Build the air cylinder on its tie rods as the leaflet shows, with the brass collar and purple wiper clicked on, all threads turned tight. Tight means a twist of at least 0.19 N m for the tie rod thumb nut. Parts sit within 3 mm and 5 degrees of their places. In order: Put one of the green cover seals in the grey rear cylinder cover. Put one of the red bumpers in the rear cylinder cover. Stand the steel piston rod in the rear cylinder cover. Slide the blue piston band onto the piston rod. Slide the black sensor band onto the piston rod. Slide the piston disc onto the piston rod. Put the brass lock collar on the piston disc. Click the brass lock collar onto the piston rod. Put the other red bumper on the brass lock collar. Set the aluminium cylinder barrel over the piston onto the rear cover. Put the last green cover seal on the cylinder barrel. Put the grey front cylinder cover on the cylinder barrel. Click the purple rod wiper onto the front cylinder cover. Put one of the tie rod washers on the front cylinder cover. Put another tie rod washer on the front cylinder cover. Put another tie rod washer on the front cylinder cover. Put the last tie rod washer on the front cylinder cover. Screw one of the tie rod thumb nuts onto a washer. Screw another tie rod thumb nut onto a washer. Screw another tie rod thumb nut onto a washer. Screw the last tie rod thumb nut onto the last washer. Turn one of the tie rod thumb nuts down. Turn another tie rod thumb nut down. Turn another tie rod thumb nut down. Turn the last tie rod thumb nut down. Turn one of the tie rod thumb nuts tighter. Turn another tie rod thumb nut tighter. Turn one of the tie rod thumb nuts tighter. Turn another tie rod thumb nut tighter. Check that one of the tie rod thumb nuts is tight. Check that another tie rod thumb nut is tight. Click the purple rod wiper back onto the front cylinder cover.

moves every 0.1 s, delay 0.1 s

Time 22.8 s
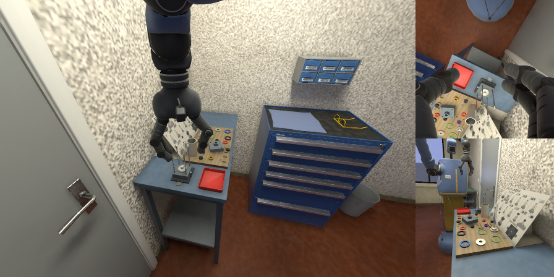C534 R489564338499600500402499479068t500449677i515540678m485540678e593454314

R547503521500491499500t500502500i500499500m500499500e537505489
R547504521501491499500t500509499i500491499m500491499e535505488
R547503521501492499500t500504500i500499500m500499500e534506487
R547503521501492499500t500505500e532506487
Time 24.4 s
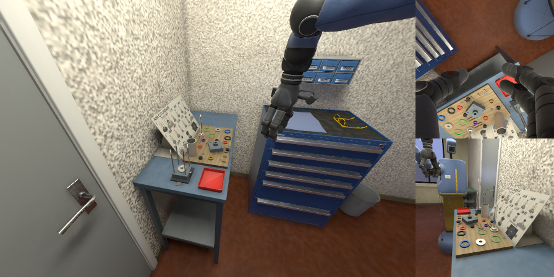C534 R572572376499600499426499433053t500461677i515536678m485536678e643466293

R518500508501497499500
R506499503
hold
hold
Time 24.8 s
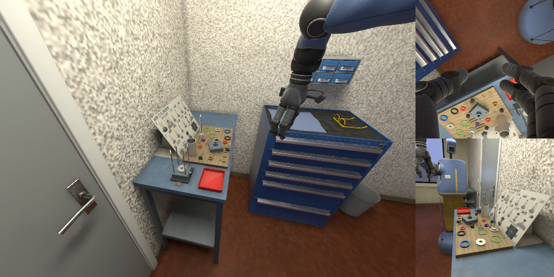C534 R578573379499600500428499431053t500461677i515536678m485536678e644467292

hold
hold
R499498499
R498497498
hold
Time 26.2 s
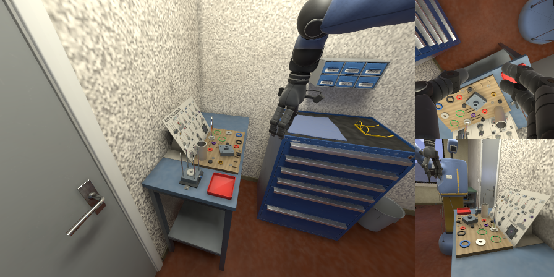C534 R577573380499600500428500431053t500461677i515536678m485536678e641467299

B546516558
B545516556
B541514551
B533511542
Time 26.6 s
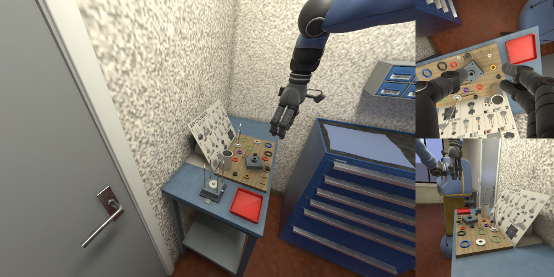C534 R577573378499600500428500431053t500461677i515536678m485536678e643466292

B524508531
B514505518
hold
hold
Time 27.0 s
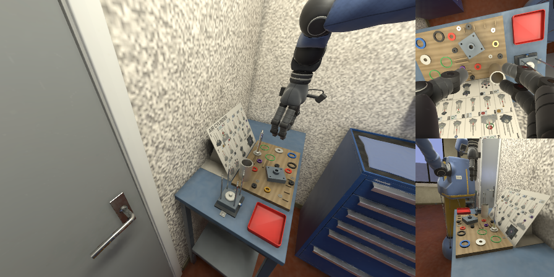C534 R577573377500600500428500431053t500461677i515536678m485536678e645466290

hold
hold
hold
hold
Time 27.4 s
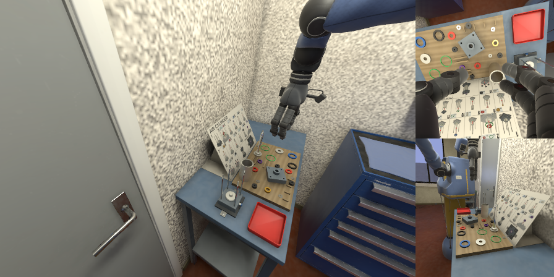C534 R577572379499600500427500431053t500461677i515536678m485536678e644467293

hold
hold
R503505508500493500500
R508514519500486500500
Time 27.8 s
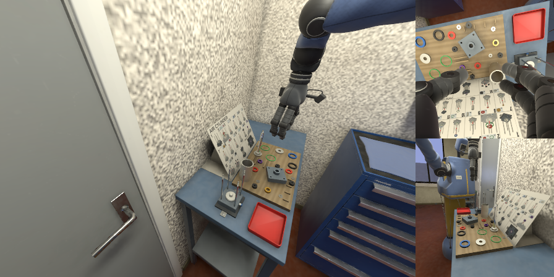C534 R577573379499600500428500430053t500462677i515536678m485536678e644467293

R513524529500479500500
R515529533500475500500e493512521
R516533533500473499500
R515533533501472499500
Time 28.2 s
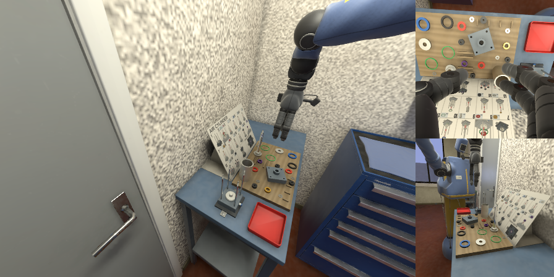C534 R584584391499600498454498411053t500461677i515537678m485536678e640471302

R515534532501472500500e498524526
R515535532501472500500e501530527
R516537531501472499500e503536528
R515539530501472499500e502537527
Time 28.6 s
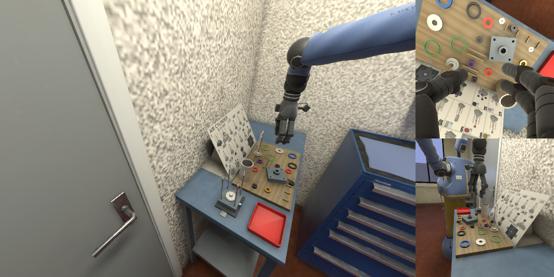C534 R591599405499600498494498400053t500461677i515537678m485536678e639483313

R513540528501472499500e499533525
R512540526501472500500e500537525
R511542523501472499500e500537523
R509543519501474499500e503540520
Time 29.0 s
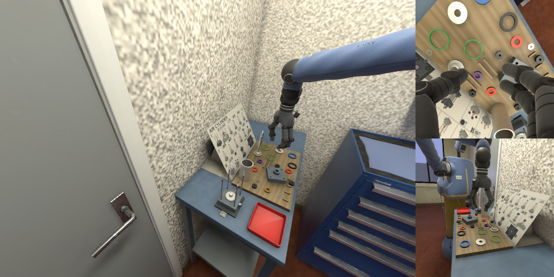C534 R597617417500600497534498406053t500462677i515537678m485536678e638497323

R505536512501478499500e503533515
R503527505501484500500e502523510
R500514501501491500500e500510505
hold
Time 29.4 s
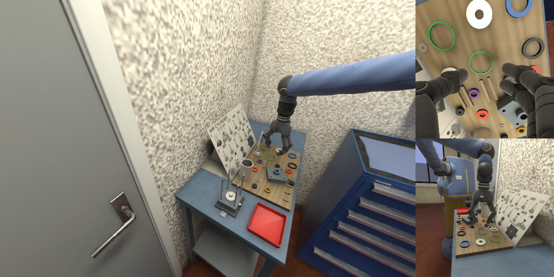C534 R599632421501600498560498420053t500462677i515537678m485536678e638505327

hold
hold
hold
hold
R499498500
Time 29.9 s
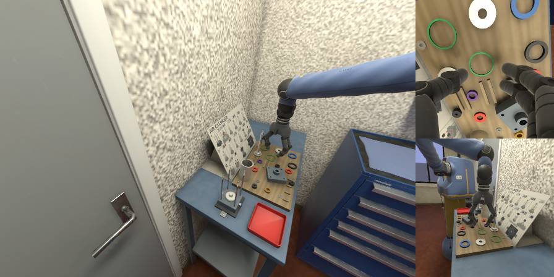C534 R599632421501600498560498420053t500462677i515537678m485536678e638505328

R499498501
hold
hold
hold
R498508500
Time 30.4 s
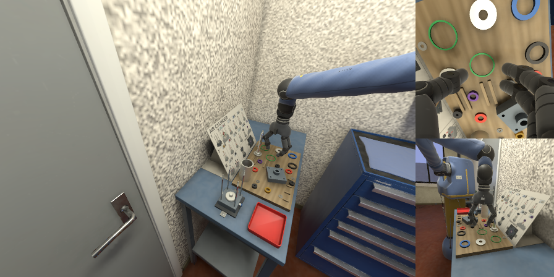C534 R599632422501600498560498420053t500462677i515537678m485536678e638505328

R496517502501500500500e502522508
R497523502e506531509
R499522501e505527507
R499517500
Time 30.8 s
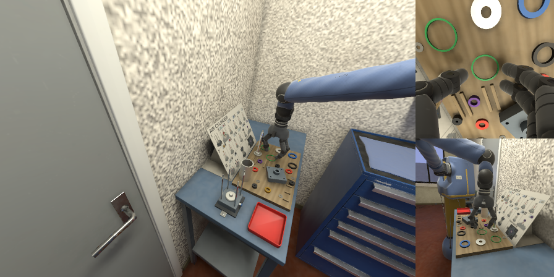C534 R599639423501600499560498420053t500462677i515537678m485536678e639512330

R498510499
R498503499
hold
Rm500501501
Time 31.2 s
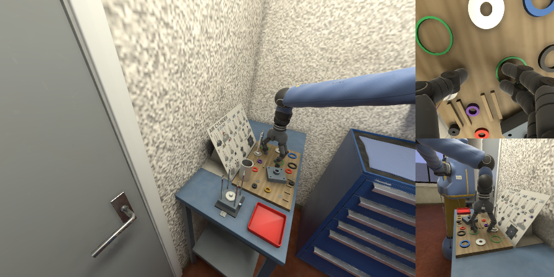C534 R599643423501600499560498420052t500462677i515537678m485536677e640516331

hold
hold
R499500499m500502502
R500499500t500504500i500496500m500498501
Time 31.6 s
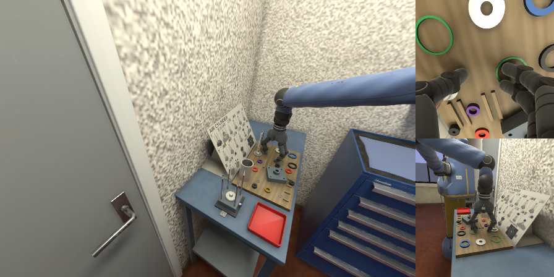C534 R599643423501600498560498420052t500461677i515537678m485536677e639516332

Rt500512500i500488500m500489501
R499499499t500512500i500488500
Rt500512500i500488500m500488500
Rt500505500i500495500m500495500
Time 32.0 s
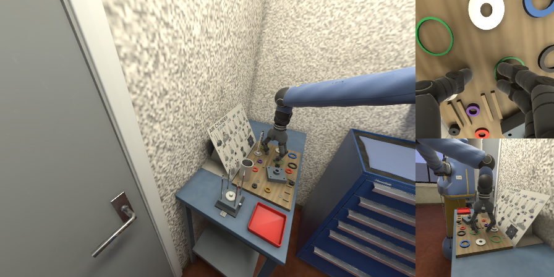C534 R599643423501600498560498420032t500473677i515526678m485527678e640515331

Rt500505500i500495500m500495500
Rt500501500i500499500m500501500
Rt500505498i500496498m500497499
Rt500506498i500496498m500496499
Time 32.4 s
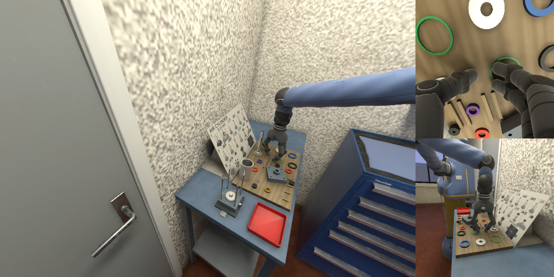C534 R599643423501600499560498420021t500478677i515521678m485522677e640515331

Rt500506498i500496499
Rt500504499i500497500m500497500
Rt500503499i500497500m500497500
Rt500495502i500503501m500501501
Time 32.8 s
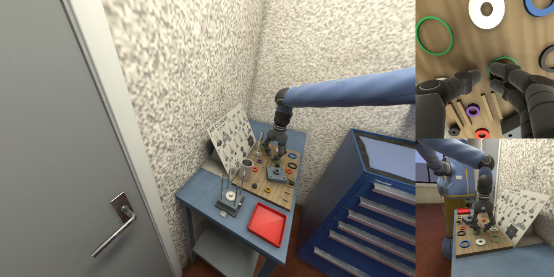C534 R599643423501600499560499420011t500484674i515516677m485518677e640515331

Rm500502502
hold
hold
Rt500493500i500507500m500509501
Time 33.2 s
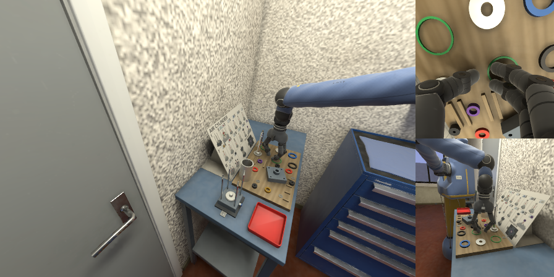C534 R599643423501600499560499420017t500480676i515519677m485518678e640515331

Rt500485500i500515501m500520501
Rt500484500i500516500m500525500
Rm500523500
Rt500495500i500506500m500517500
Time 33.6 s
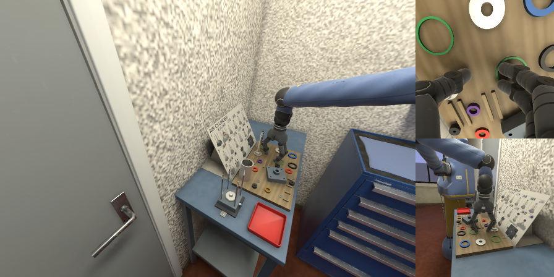C534 R599643423501600499560499420051t500463676i515535678m485540678e640515331

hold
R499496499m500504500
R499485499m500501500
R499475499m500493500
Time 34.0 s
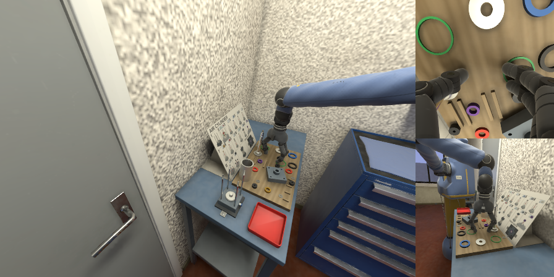C534 R599641423501600499560499420058t500462676i515537678m485548678e640514330

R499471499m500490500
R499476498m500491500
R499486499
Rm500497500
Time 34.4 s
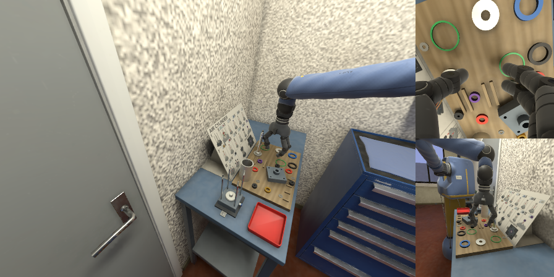C534 R599632423501600500560499420054t500462676i515537678m485539678e640510328

hold
hold
R505496493500509499500
R511494486500518499500
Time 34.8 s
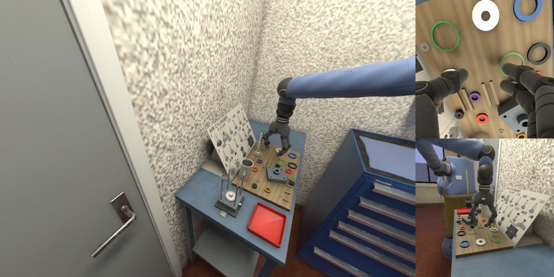C534 R599632423501600499559499420053t500462676i515537678m485537678e640509328

R517495480500524500500
R519499478500526501500
R517503481500523500500e520509487
R513504485499518500500e513508492
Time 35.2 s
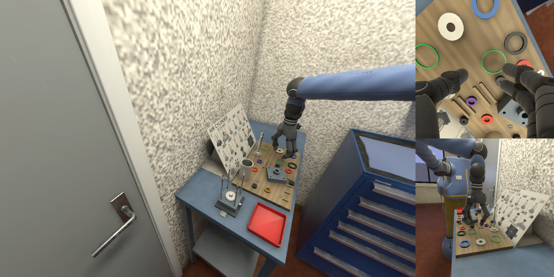C534 R607632414501600499525499403053t500462676i515537678m485537678e651512321

R505502492499510500500e506506497
Re501504500
hold
hold
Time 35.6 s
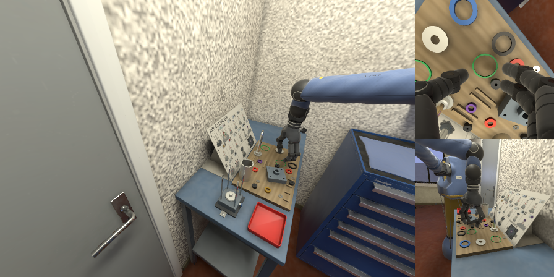C534 R609633412501600498516498401053t500462676i515537678m485537678e653513319

hold
hold
R499506499
R500514498
R500520498
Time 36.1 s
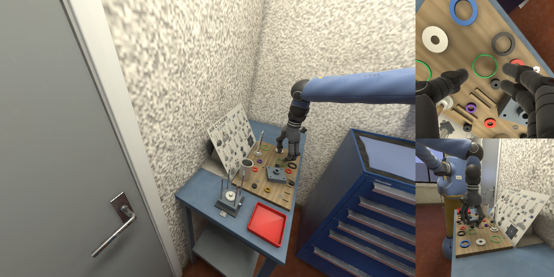C534 R609634412501600498516498401053t500462676i515537678m485537678e653514320

R500520498
R499516498
R499508499
R498502499
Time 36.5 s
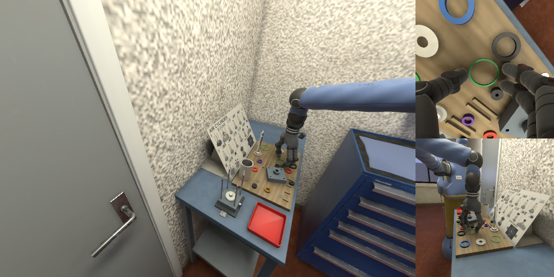C534 R609642412501600498516498401053t500462676i515537678m485537678e653518321

R498500499
hold
Rt500504500i500496500m500496500
Rt500512500i500488500m500488500
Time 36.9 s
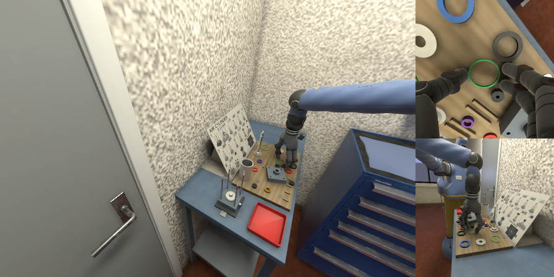C534 R609643412501600498516498401051t500463676i515536678m485536678e653519321

Rt500512500i500488500
Rt500512500i500488500m500488500
Rt500502500i500498500m500498500
Rt500508497i500494498m500494498
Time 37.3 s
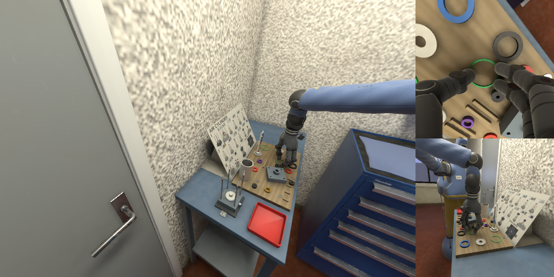C534 R609643412501600498516498401030t500474677i515525679m485526679e653519321

Rt500515494i500490496m500489496
Ri500489496m500488496
Rt500512496i500491497m500490497
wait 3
R499494499
R498488498500501500500
R490478493501503500500
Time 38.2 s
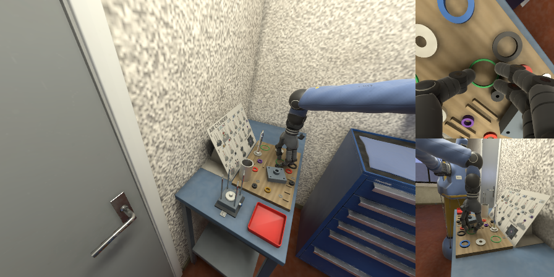C534 R609642412501600498516498401030t500474677i515525678m485526678e653518321

R481470487501505500500
R471467479500507500500e500485494
R465470474499509500500t500513496i500490497e498484495
R462471472499510500500t500515494i500489496m500488496e494477495
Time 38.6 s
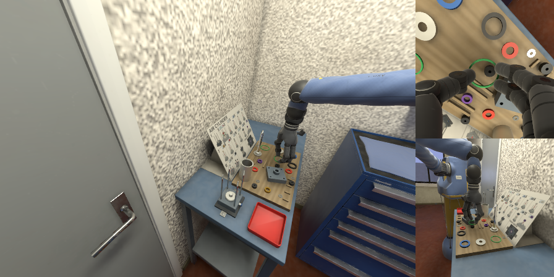C534 R600631405500600499507499400030t500474677i515525678m485526678e654513318

R462472471499510500500t500517494i500488496m500487496e491472495
R462472471499510500500i500487495m500486495e492477496
R461472471499509500500e492481497
R461473471499509501500e487473496
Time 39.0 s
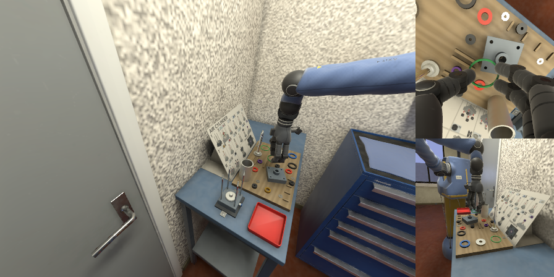C534 R583618392501600499491499400030t500474677i515525678m485526678e651500314

R461474471499510501500e486472495
R460474471499510501500e489480497
R460475470499510500500e491487500
R461475470499510500500e490488501
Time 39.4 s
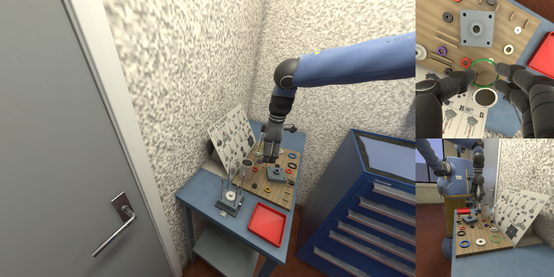C534 R567607380500600499477499403030t500474677i515525678m485526678e646490313

R460476470499510501500e485478497
R459477470499510501500e479471496
R458477470499510500500e480476499
R458480469499509501500e483485502
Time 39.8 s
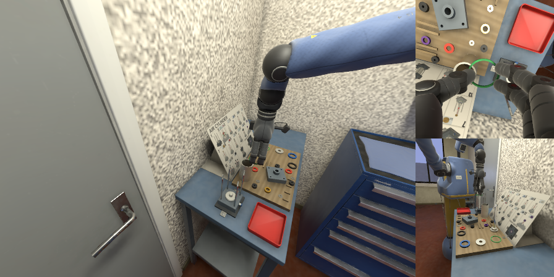C534 R553599370500600499464500407030t500474677i515525678m485526678e640481312

R458483469499509501500
R458488469499510501500
R460494470499510501500
R469504477499508501500
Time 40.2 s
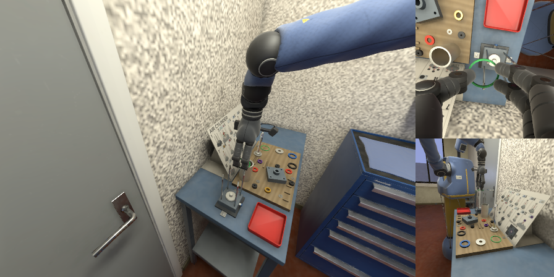C534 R534593356500600499450499413030t500474677i515525678m485526678e630475315

R480512485499505501500e491506511
R490511493e496506507
R496504497500501500500t500516494i500488496m500488496
Rt500514495i500490497m500489497
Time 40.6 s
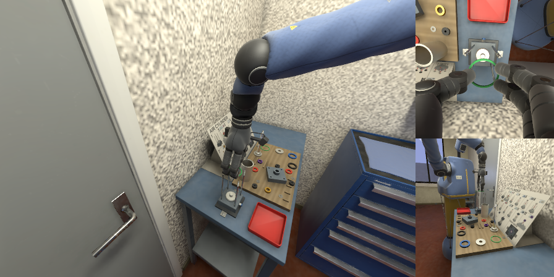C534 R529597352500600499446499416030t500474677i515525678m485526678e626476318

Rt500512496i500491497m500490497
hold
hold
R499504502499500501500t500519493i500486495m500485495
R499511503t500524491i500482494m500481494
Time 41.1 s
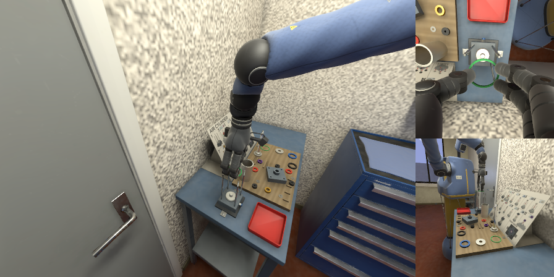C534 R529597352499600499446499416030t500474677i515525678m485526678e627477318

R500522502t500524490m500481493
R499530501
R499535499e498521516
R498536499e498520515
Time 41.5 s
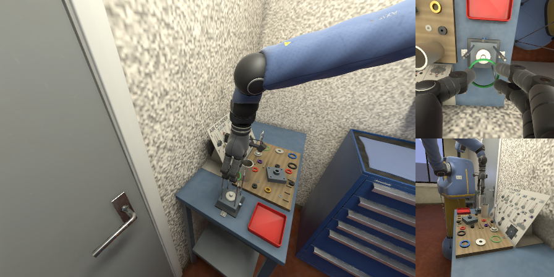C534 R529607353499600498446498416030t500474677i515525678m485526678e626484324

R499535499t500527488i500479492m500478492
R499535499t500531486i500476491m500476491
R499535499t500534483i500474489m500473489
R499534499
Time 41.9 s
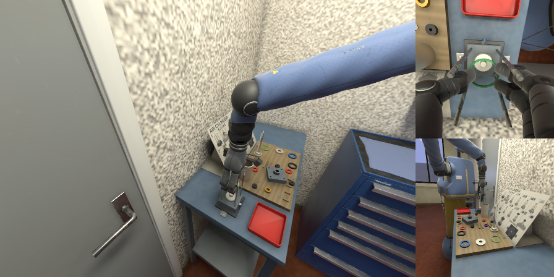C534 R529621353499600498446498416030t500474677i515525678m485526678e626491329

R499528499e498519511
R499521499
R499514499
R498510499t500533484i500474490
